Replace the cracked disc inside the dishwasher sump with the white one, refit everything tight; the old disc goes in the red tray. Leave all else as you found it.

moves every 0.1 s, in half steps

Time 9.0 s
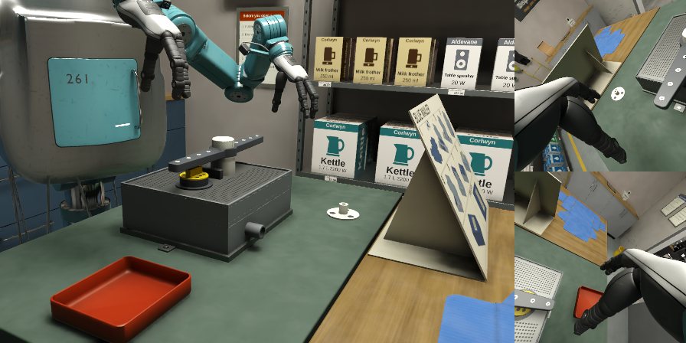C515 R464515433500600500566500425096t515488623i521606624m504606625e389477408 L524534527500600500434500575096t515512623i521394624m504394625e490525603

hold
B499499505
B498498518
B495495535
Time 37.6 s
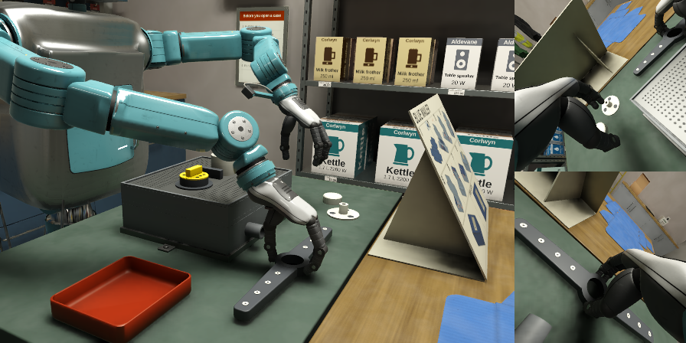C515 R518582418500600500588500453050t516515624i524581625m506579625e426517415 L527556496500600500417500556065t515493624i524414626m507413625e502494583

R501512501 L413446460501508501500
L411450461500508500500
L413452460499506501500e499464459
L410454460500506503500
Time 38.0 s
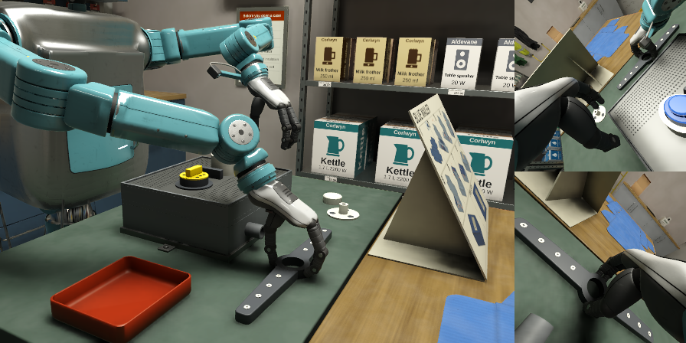C515 R518583418500600500588500453050t516515624i524581625m506579625e427517415 L509545488500600500420500560065t515493624i524413626m507413625e502488577

L408456459501508501500
L408464459500510500500
L411478459500512500500
L420496464500514500500
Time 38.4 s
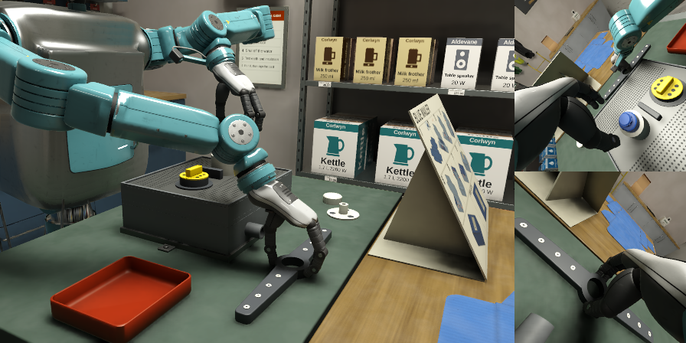C515 R518583418500600500588500453050t516515624i524581625m506579625e427517416 L490539480500600500425500566065t515493624i524413626m507413625e501482565

L449528477
L482554490e504522482
L499562499
L500554500
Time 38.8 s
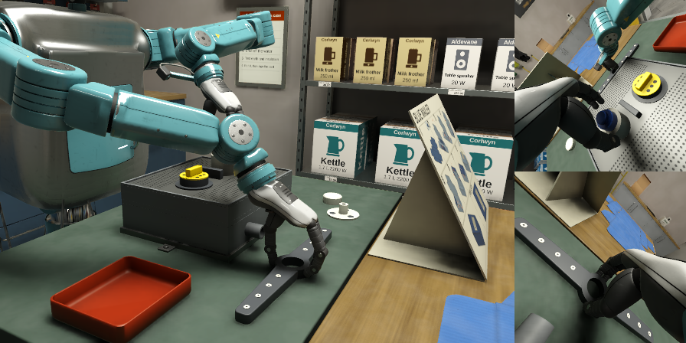C515 R518583418500600500588500453050t516515624i524581625m506579625e427517416 L485548478500600500426500568065t515493624i524413626m507413625e501486559

L500540500
L500526500500502500500
hold
hold
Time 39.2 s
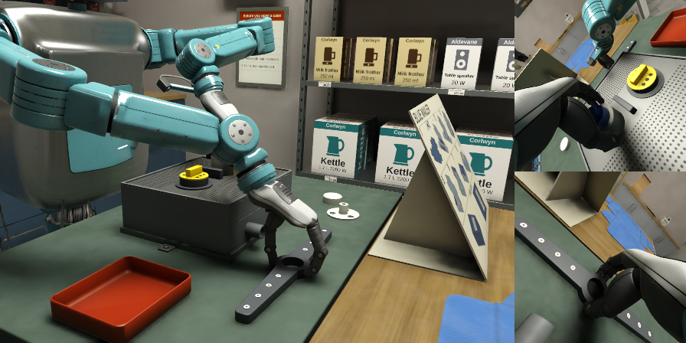C515 R518583418500600500588500453050t516515624i524581625m506579625e427517416 L485554478500600500427500568065t515493624i524413626m507413625e502490558

L501500501
hold
hold
Rt500510499i499495500m500495499 L501502499t500494500i500504500m500505500
R500500500t501500500i500499500m500499500
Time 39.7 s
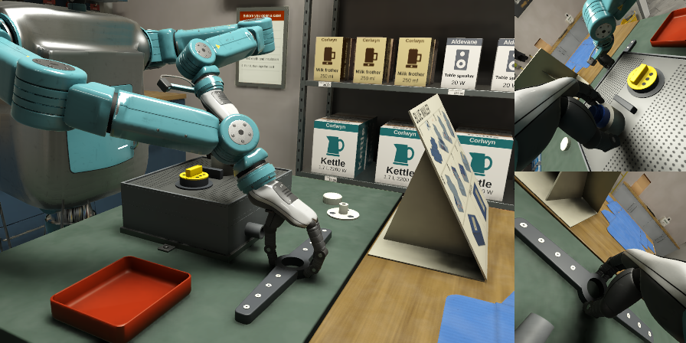C515 R518583418500600500588500453050t516515624i524581626m506579625e427517416 L485554478500600500427500568063t515492624i524414626m507414625e502490559

Rt500499500i500501500m500501500 Lt500494500i500505500m500505500
Rt500499500i500502500m500502500 Lt500495500i500505500m500505500
Rt500499500i500502500m500502500 Li500505500m500505500
Rt500498500i500503500m500503500 Lt500496500i500505500m500505500
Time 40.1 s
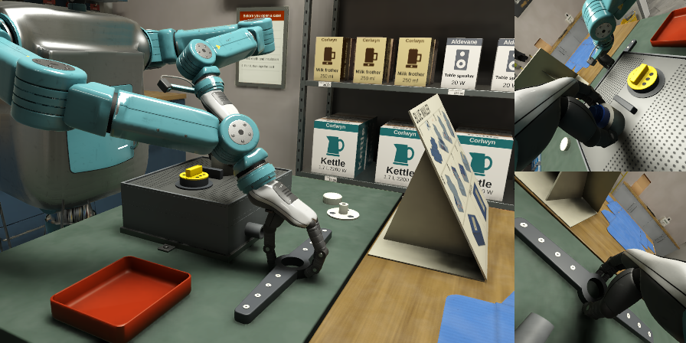C515 R518583418500600500588500453055t516513625i524583626m506582625e427517415 L486554478500600500427500568049t516485624i524421626m507421626e502490559

Rt500491500i500508500m500508500 Lt500496500i500505500m500505500
Ri500507500 Lt500501500i500505500m500500499
Rt499494500i500503500 Lt500496500i500502500m500502499
Lt500490499i500503499m500504499
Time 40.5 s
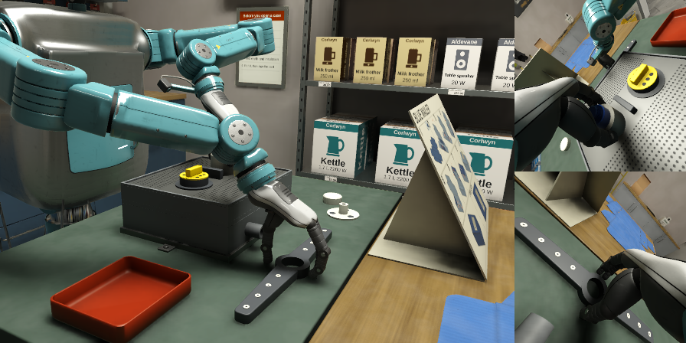C515 R518583418500600500588500453070t516504625i524590626m506589625e427517415 L486554478500600500427500568047t515486624i524424626m507423625e502490559

L500488500t501485498i499504499m500506499
R500498500 L500474500i499505499
R500490500 L500452500t501486498i499507499m500508498
R500480500 L500436500e494458511
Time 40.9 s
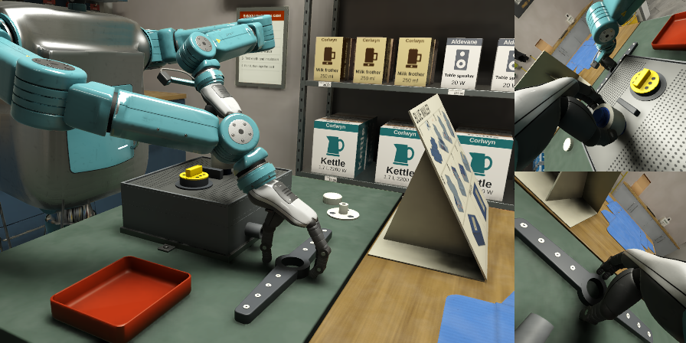C515 R518583418500600500588500453071t515504625i524590626m506589625e427517415 L486549478500600500427500568045t516484624i524424625m507423625e501487559

R500462500 L500428500e491456508
R500448500t500502500i500499500m500499500 L506430500e491458511
R497436503t500503500m500498500 L527442496
R493428507t500501500m500499500 L554460492
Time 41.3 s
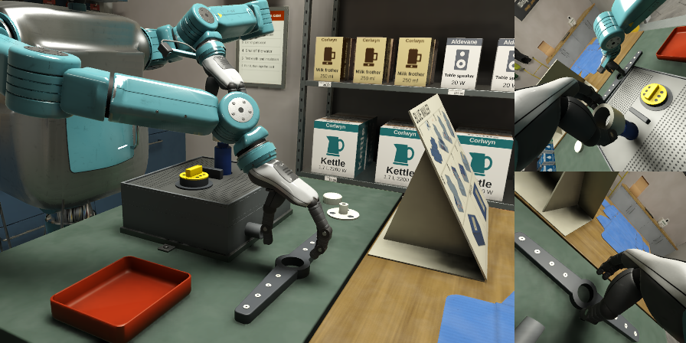C515 R518573418500600500588500453069t515505625i524589626m506589625e426512413 L488535478500600500427500568045t516484624i524424625m507424625e500479562

R480426514t500503500i500499500m500498500 L581494488
R469424525t500500499m500501500 L598520485
R457430534 L603540485
R449438542t500499500m500501500 L599548486e507532499
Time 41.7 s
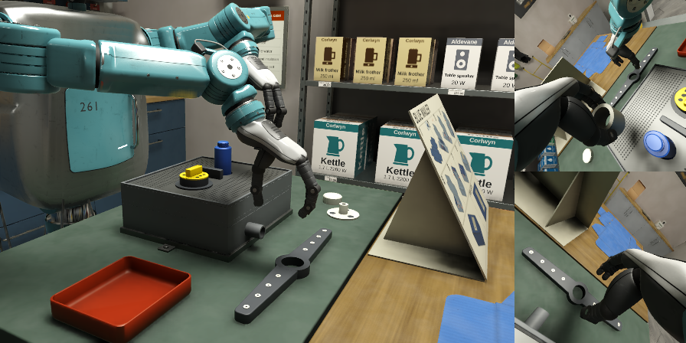C515 R512557423500600500588500453067t515506624i524588626m506588625e421504408 L506537475500600500427500568045t516484624i524424625m507424625e501484564

R443448548 L596554486
R439456552 L593558486
R435464553 L588568486
R433470555 L581574488
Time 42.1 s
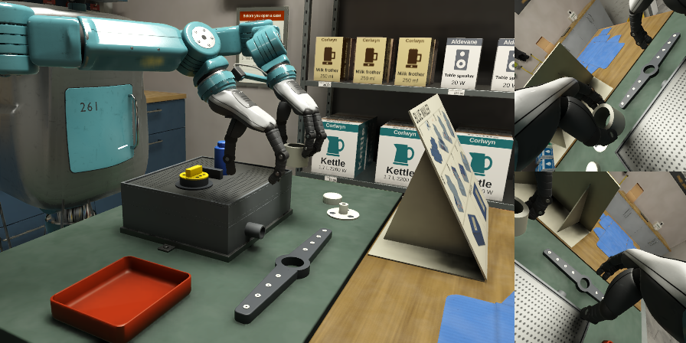C515 R500548433501600500588499453068t515506624i524588626m506589625e416498403 L525549472500600500427500568045t516484624i524424625m507424625e502492562

R432476556 L567582488
R430482558 L550588490e499546473
R430488558 L527586496
R430496558 L508578497
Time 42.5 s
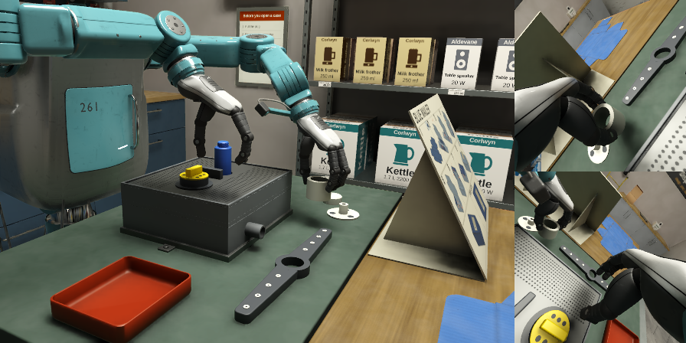C515 R485544445501600500588499453068t515506624i524588626m506589625e414496401 L536566470500600500427500568045t516484624i524424625m507424625e502502557

R432510556 L501566499
R440524551 L499556499
R463542531 L500540500
R484552513 L499526499
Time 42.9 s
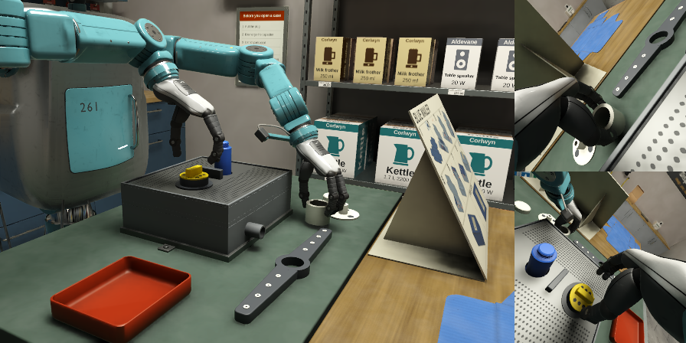C515 R474548454500600500588500453068t515506624i524588626m506589625e415498402 L536578470500600500427500568045t516484624i524424625m507424625e501509555

R497550503 L500512500
R499540501500500500500
R501526501
R501518501
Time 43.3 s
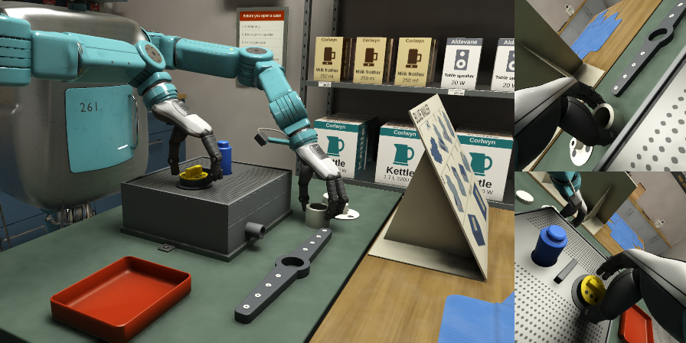C515 R473556455500600500588500453068t515506624i524588626m506589625e415502402 L536579470500600500427500568045t516484624i524424625m507424625e501509555

hold
hold
hold
Rt500505500i500496500m500495500 Lt500493499i500503499m500504499
R499502501 L500500500t499500500i500501500m500501500
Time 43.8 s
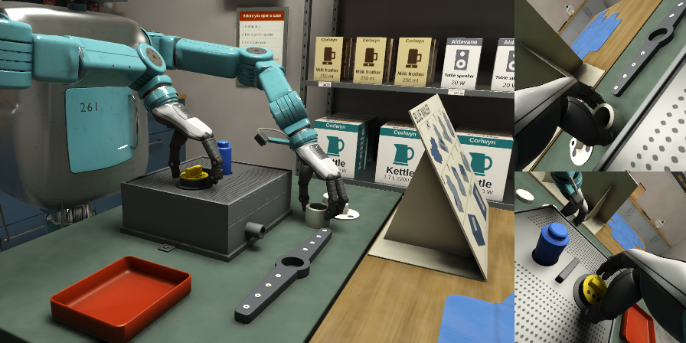C515 R473557455500600500588500453066t515507624i524587626m506588626e415503402 L536579470500600500427500568045t516484624i524424625m507424625e501509555

Rt500505500i500496500m500495500 Lt500501500i500499500m500499500
Rt500504500i500496500m500495500 Lt500501500i500498500m500498500
Rt500504500i500496500m500495500 Lt500501500i500497500m500497500
Rt500504500i500495500m500495500 L500498500t500502500i500497500m500497500
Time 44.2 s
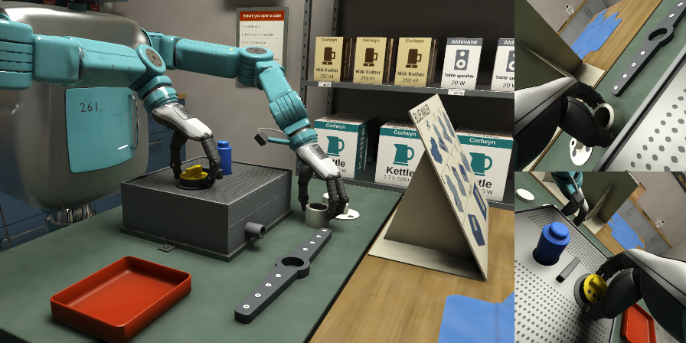C515 R473558455500600500588500453055t515512624i524582626m506581626e415503402 L536579470500600500427500568049t515486624i524422625m507422625e501509555

Rt500504500i500495500m500495500 L500484500t500508500i500492500m500492500
Rt500499500i500495500m500500499 L500470500t500507500
Rt500506500i500497500m500497499 L500462500i500495500e503474503
Rt501515498i499494499m500493498 L499464499
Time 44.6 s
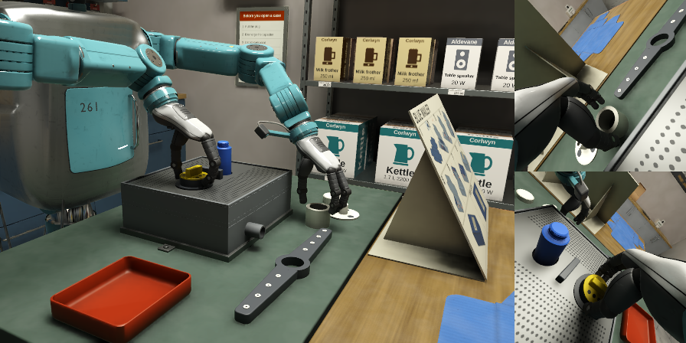C515 R473558455500600500588500453051t515513625i524579626m506579625e415503402 L536574470500600500427500568064t515493624i524414625m507414625e502507556

Rt501522496i499491498m500489497 L500476500
Ri499490498 L500492500
Rt502521496i499488498m500488497 L500498500
hold
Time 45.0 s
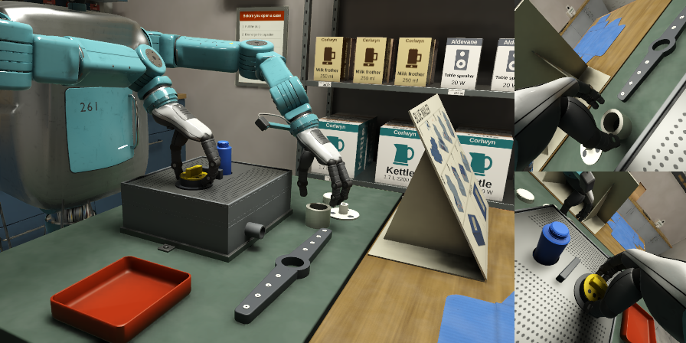C515 R473558455500600500588500453048t515516624i524579625m507578625e415503402 L536571470500600500427500568065t515493624i524414625m507414625e502505556

R500498500
hold
hold
R500498500
R500496500
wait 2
Li499498500
Lt500504501i498494501m499511498
Lt500511500i495487500m498533480
Lt500515499i493485499m499539461
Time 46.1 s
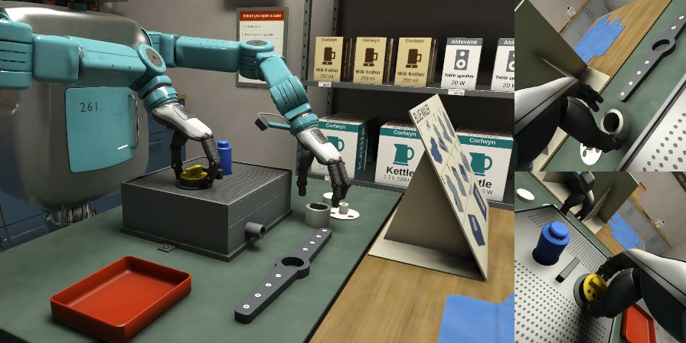C515 R473558455500600500588500453048t515516624i524579625m507578625e415503402 L536571470500600500427500568065t515498625i522406626m505430619e502505556

Lt500514498i493488498m501527459
Li496494498
hold
Lm500501494
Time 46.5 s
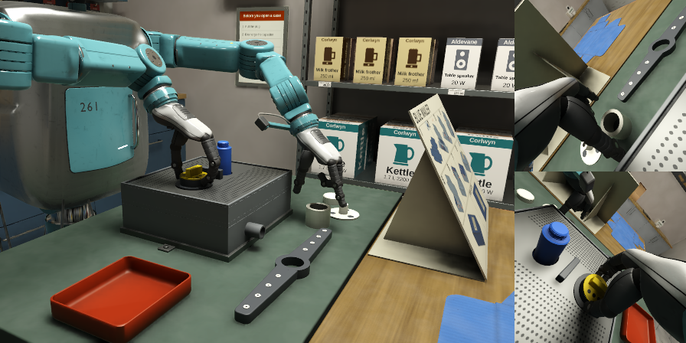C515 R473558455500600500588500453048t515516624i524579625m507578625e415503402 L536571470500600500427500568071t515512623i515396624m506456580e502505556

Lm500500495
R500492500 L500494500
R500484500 L500482500
R500474500 L500464500
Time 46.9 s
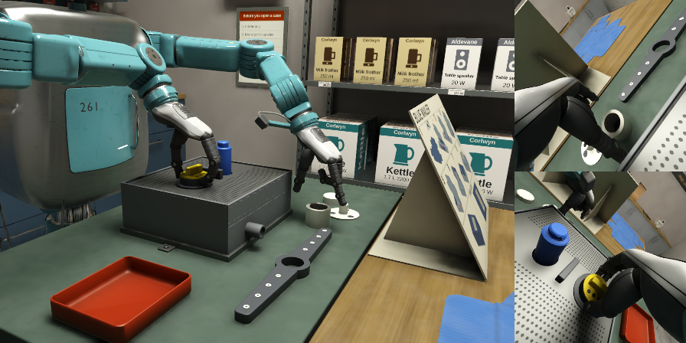C515 R473557455500600500588500453048t516516624i524578625m507578625e415502402 L536569470500600500427500568071t515512623i515397625m506456574e502504556

R500468500 L500446500
R500454500 L500434500
R500440500 L500432500
R500430500 L493432501500498500500t500495502i500506501e500460503
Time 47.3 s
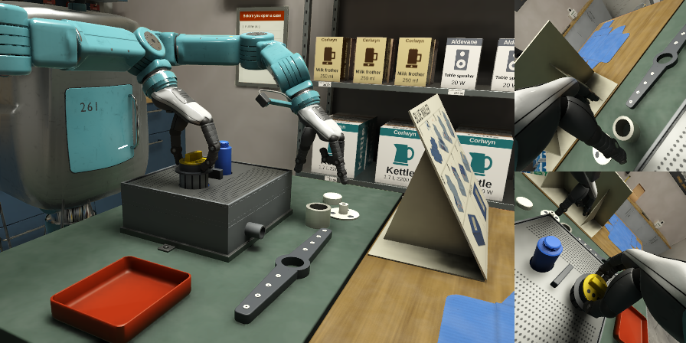C515 R473549455500600500588500453048t516515624i524578625m507578625e415498402 L537557470501600500427501568071t515512623i515397625m506456574e502498558

R500422500 L482430501501494501500t500489502i500512501e497456506
R499424487 L460434500501490501500t500488501i500510500e496456504
R499430465 L435440497500488500500t500489500i500506498e496460504
R496442434 L415452497500488500500i500501499e494462500
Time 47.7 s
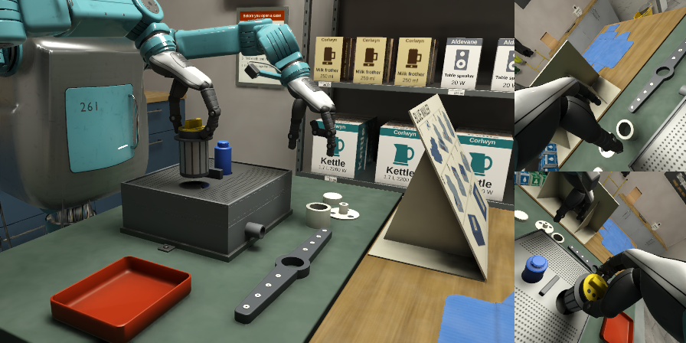C515 R473533452500600500588500453048t516515624i524578625m507578625e412490401 L529544470500600500423500564050t515499626i515410625m506456574e501489559

R495460407 L404460497500490500500t500494499i500504500e493464496
R495486392 L400468495500490500500t500499500i500507500e492468489
R495516390 L397478495501490501500t500493501i500514500m500500498e490472479
R498544401 L398486497501490501500t500500499i500501500m500500501e489476472
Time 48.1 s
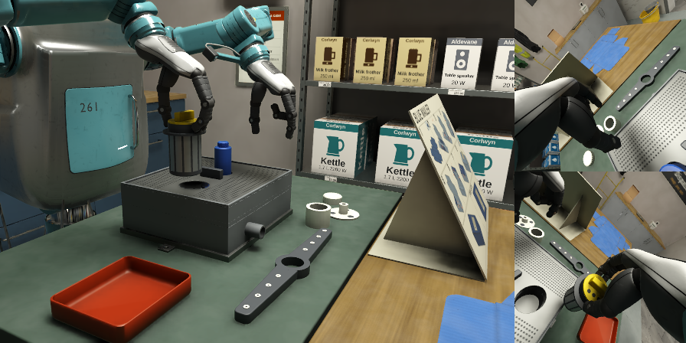C515 R472529431500600500588500453048t516515624i524578625m507578625e397491393 L508537469501600500418501558042t515494625i515418625m506456574e500483557

R498572424 L397498495501492501500t500498499i500496500m500500501e487482465
R499584453t502522496m499489499 L401514497500490500500e486488458
R499584479 L407534497501488501500t500499500
R500580494 L425556498501488501500
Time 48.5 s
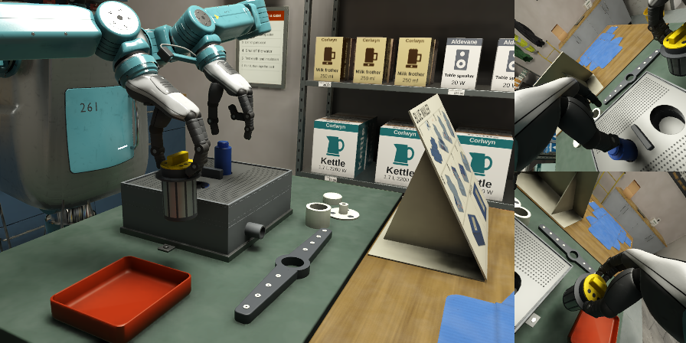C515 R472545420500600500588500453048t516515624i524578625m506578626e389499390 L488539469501600500414500552042t515492624i515415625m506456574e497480548

R500576500 L448574498500490500500
R499572501 L472576500500492500500
R500564500 L489564500
R500550500 L497544500
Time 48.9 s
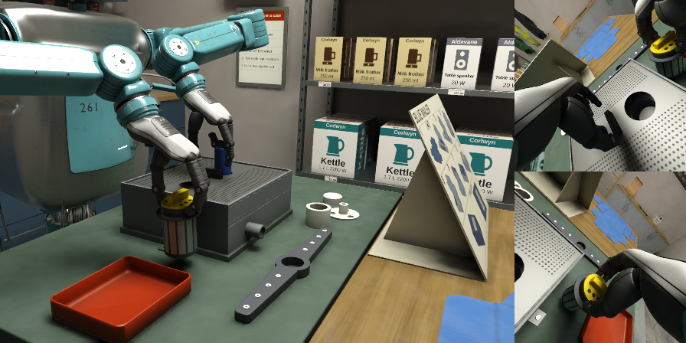C515 R472560420500600500588500453048t516515624i524578625m506578626e389506390 L480554468501600500411500547041t515492624i515415625m506456574e496488540

R500534500 L500528500e501510499
R500518500 L500516500
R500506500
L500502500
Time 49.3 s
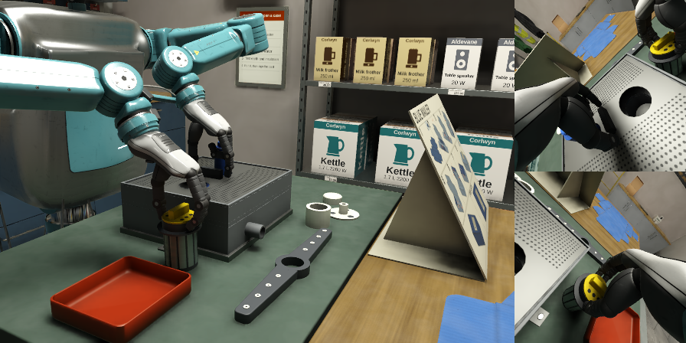C515 R472565420500600500588500453048t516515624i524578625m506578626e389508390 L480558468500600500412500547041t515492624i515415625m506456574e496490540

Rt500522496i499489499m500489497
hold
R500502500t500517497i499492499m500492498 Lt500497500i500503500
R500500500t500506500i500497500m500497500 L500500500t500495500i500505500
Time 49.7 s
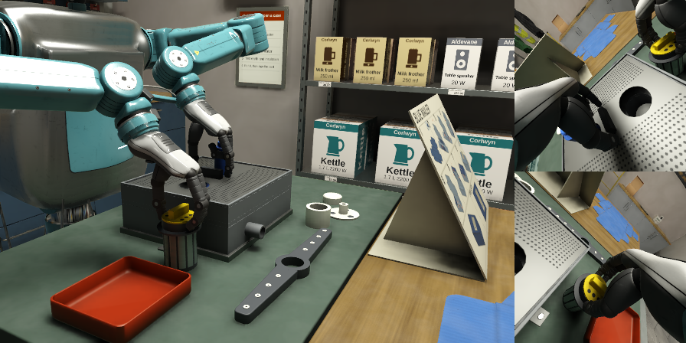C515 R472565420500600500588500453048t516515624i524578625m506578626e389508390 L480558468500600500412500547041t515491624i515415625m506456574e496490540

Rt500499500i500501500m500501500 L501502501t500495500i500505500
R500498500t500499500i500501500m500501500 Lt500496500i500505500
Rt500499500i500502500m500502500 L500502500t500496500i500505500
Rt500498500i500502500m500502500 Li500505500
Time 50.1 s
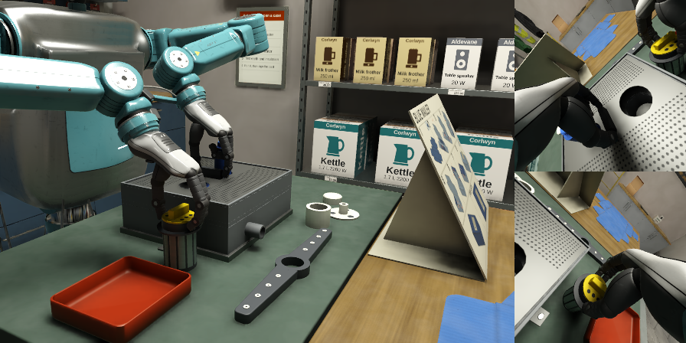C515 R472565420500600500588500453052t516513625i524580626m506579626e389508390 L480558469500600500412500547032t515486624i515422625m506456574e496490540

Rt500495500i500506500m500507500 Lt500496500i500505500
Rt500492500i500508500m500509500 Li500503500
Rt499494500i500506500 Lt501490499i501509499m500500497
Rm500503499 Lt501484498i501515497
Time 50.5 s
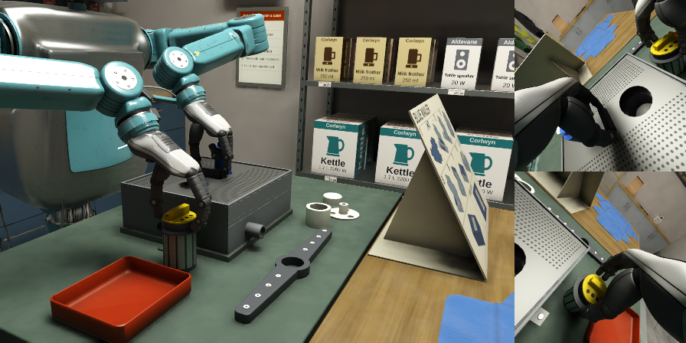C515 R472565420500600500588500453067t516506625i524588626m506588626e389508390 L480558469500600500412500547030t515485624i515424626m506456574e496490540

L500498500t501484498i501516497m500500497
R500492500 L500486500t501482497i502518496m500500497
R500482500 L500470500m500500497
R500468500 L500448500m500500497
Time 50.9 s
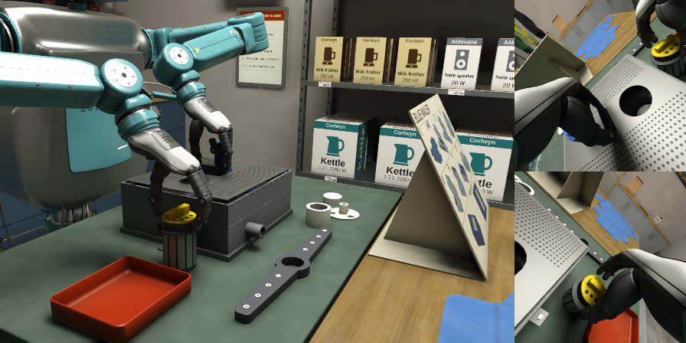C515 R472563420500600500588500453068t515505625i524588626m506589625e389507390 L480555469500600500412500547028t515484624i515425625m506456569e496489540

R500456500t500502500i500498500m500497500 L500432500m500500497
R500452503500496500500t500507500i500492500m500492500 L500422500e496452516
R504454507500490500500t500511500i500489500m500488500 L503422503m500500497e494450517
R511462520500482500500t500510500i500489500m500488500 L508428517
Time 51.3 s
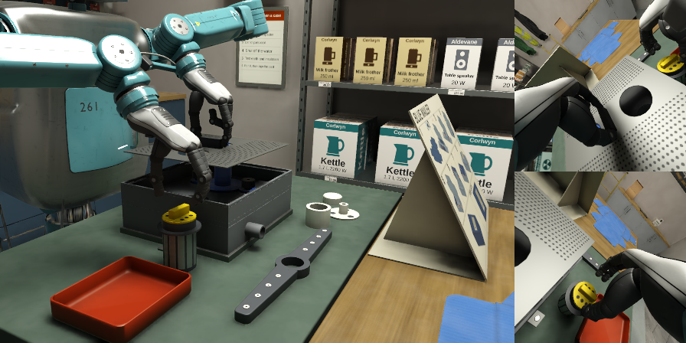C515 R472555420500600500589500455059t515509625i524583626m506583625e389504390 L480542469500600500412500547028t515484624i515425625m506456567e495480543

R520470534500476500500t500510500i500495500m500495500 L520436537m500500497
R528474551500474500500t500503500i500495500m500496500 L535452567
R534478565500474500500t500503500 L548472588
R538484572500474500500 L555492601m500499499e518504620
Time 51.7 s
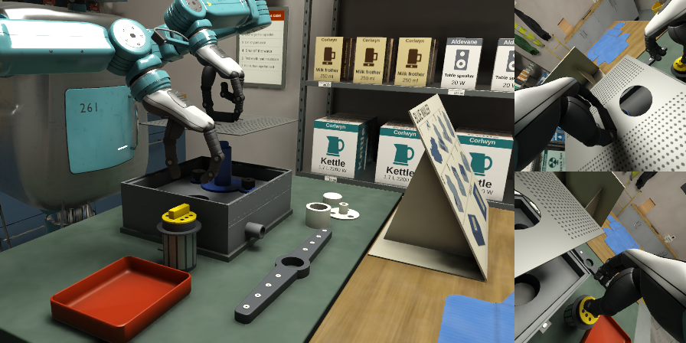C515 R477548430500600500596500472040t516519625i524574626m506574625e395502392 L487530481500600500412500547028t515484624i515425625m506456563e498476558

R541488572500476500500t500508498i499495499m500496499 L555502604e511512627
R541492572500478500500t500501500i500500499m501500500 L553512602e502524624
R539496574500478500500i500501500m500501500e562492531 L552520601501500501500e495532623
R539500574500478500500 L553530599e484538623
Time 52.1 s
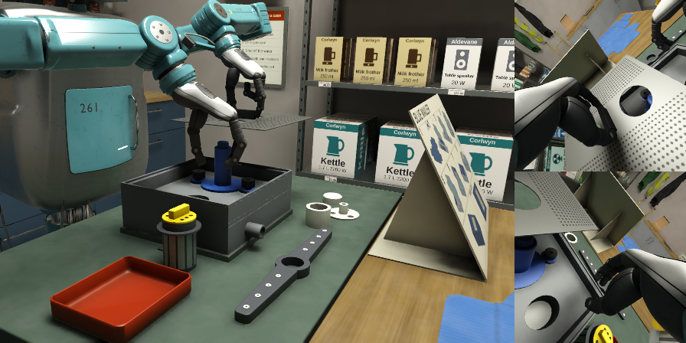C515 R485547445500600500599500489036t515522624i524572625m506572625e408500397 L498533502500600500412500547029t515484624i515425625m506455563e499481584

R539500574500480500500t500499500 L552538598e474540619
R538506572500478500500 L548550594
R539512571500476500500 L546560586
R536518565501474499500 L542574577
